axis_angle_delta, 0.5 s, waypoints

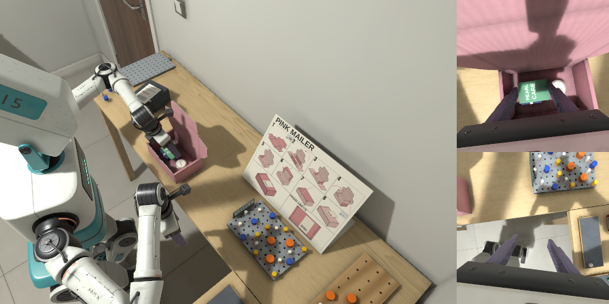R 362 -244 131, 17 0 -98, 0 -100 0, 80. L 446 162 43, 30 9 -95, 30 -95 0, 79. Base. Camera 334 -725 1125, 24 57 -79, 92 -38 0

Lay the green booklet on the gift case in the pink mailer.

right position: 0.0 0.0 0.0
left position: -0.1 0.1 -0.4; rotation: -0.02 -0.04 -1.00 0.5; gripper: 9.2
base: 0.0 0.0 0.0
